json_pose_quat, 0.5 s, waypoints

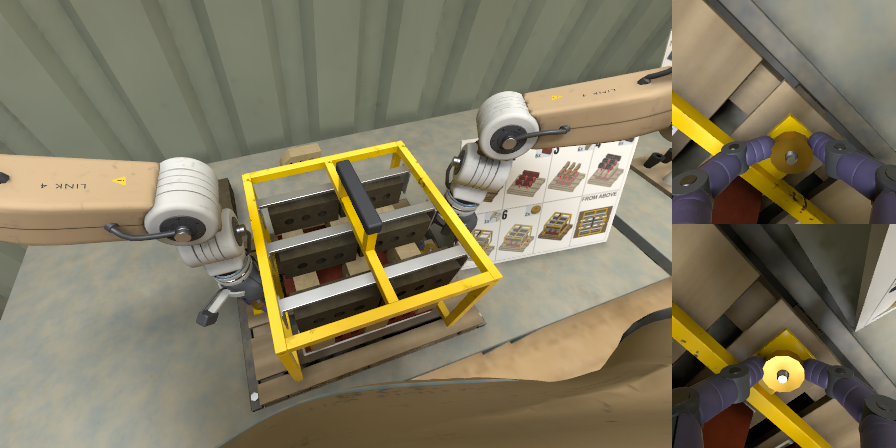R 339 -327 71, 0 8 -100, -70 -71 -6, 23, tips 0 -20 145, 0 19 146. L 331 53 70, -1 -5 -100, 68 73 -4, 22, tips 0 26 145, 0 -13 143. Base. Camera 86 -23 611, 57 -19 -80, -31 -95 0
{"right": {"position": [0.339, -0.327, 0.071], "rotation": [0.035, -0.925, 0.377, 0.013], "gripper": 0.023, "thumb": [0.000, -0.020, 0.145], "index": [0.000, 0.019, 0.146]}, "left": {"position": [0.331, 0.053, 0.070], "rotation": [0.005, 0.367, 0.930, -0.026], "gripper": 0.022, "thumb": [0.000, 0.026, 0.145], "index": [0.000, -0.013, 0.143]}, "base": [0.000, 0.000, 0.000]}

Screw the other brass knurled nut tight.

{"right": {"position": [0.342, -0.324, 0.072], "rotation": [0.017, -0.538, 0.842, 0.032], "gripper": 0.007, "thumb": [0.000, -0.009, 0.141], "index": [0.000, 0.001, 0.139]}, "left": {"position": [0.339, 0.047, 0.071], "rotation": [0.035, 0.841, 0.539, -0.020], "gripper": 0.002, "thumb": [0.000, 0.020, 0.146], "index": [0.000, -0.020, 0.147]}}
